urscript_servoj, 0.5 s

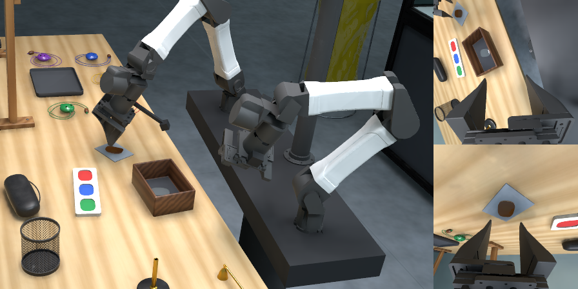R joints 24 24 107 30 113 47, 443 -172 47, 43 -24 -87, 47 88 -1, 54. L joints 12 -39 138 61 71 91, 218 165 181, 26 -40 -88, -92 19 -35, 75. Camera 761 1436 994, -31 -81 -50, -95 29 12
servoj([0.4126, 0.4129, 1.8739, 0.5196, 1.9708, 0.8267]) # right
rq_move(71) # right
servoj([0.2140, -0.6842, 2.4073, 1.0567, 1.2312, 1.5840]) # left
rq_move(0) # left

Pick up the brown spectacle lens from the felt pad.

servoj([0.4125, 0.4625, 1.9256, 0.4323, 1.9708, 0.8357]) # right
